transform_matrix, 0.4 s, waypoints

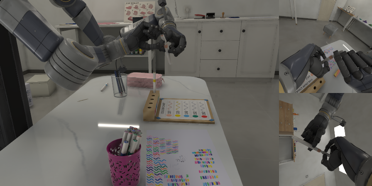R 510 60 312, 95 -30 -3, 25 73 64, 1, tips 18 34 107, 20 55 108, 7 45 62, -10 43 56, -22 42 51. L 510 86 258, -40 -72 -56, -91 41 11, 1, tips 18 -34 107, 19 -55 108, 7 -45 63, -11 -43 56, -22 -42 51. Base. Camera 548 -768 404, -15 93 -33, 99 15 -3
right matrix: 0.168 0.247 0.954 0.510 0.620 0.726 -0.298 0.060 -0.766 0.642 -0.031 0.312; gripper: 0.001; thumb: 0.018 0.034 0.107; index: 0.020 0.055 0.108; middle: 0.007 0.045 0.062; ring: -0.010 0.043 0.056; little: -0.022 0.042 0.051
left matrix: -0.152 -0.906 -0.396 0.510 -0.554 0.409 -0.725 0.086 0.818 0.109 -0.564 0.258; gripper: 0.001; thumb: 0.018 -0.034 0.107; index: 0.019 -0.055 0.108; middle: 0.007 -0.045 0.063; ring: -0.011 -0.043 0.056; little: -0.022 -0.042 0.051
base: 0.000 0.000 0.000

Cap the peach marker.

right matrix: 0.168 0.248 0.954 0.510 0.620 0.726 -0.298 0.062 -0.766 0.642 -0.031 0.309; gripper: 0.000; thumb: 0.018 0.040 0.104; index: 0.021 0.049 0.103; ring: -0.010 0.044 0.056; little: -0.021 0.042 0.051
left matrix: -0.152 -0.906 -0.396 0.510 -0.555 0.409 -0.724 0.084 0.818 0.109 -0.564 0.262; gripper: 0.000; thumb: 0.018 -0.041 0.103; index: 0.020 -0.049 0.105; ring: -0.010 -0.042 0.056
